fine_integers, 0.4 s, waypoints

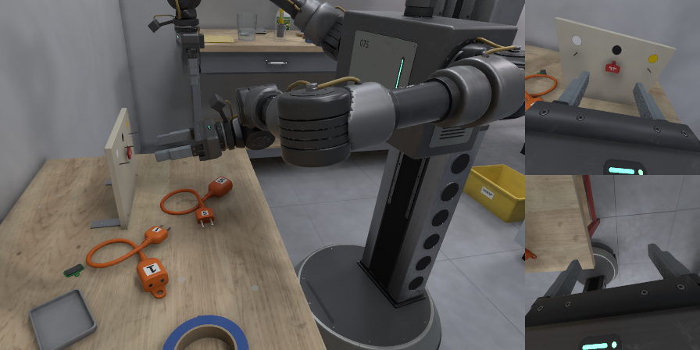R 519 -337 198, 0 0 -100, 0 -100 0, 110. L 638 -22 126, 98 -14 -16, -15 -99 -1, 73. Base. Camera 680 664 440, -32 -81 -49, -93 35 4
51901,-33707,19785,-31407,5,13,11000,63784,-2194,12590,23171,-1761,19780,7298,0,0,0

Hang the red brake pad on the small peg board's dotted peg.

51900,-33706,19784,-31414,5,7,11000,61226,-1796,13000,23082,-1598,19912,7998,13,0,5
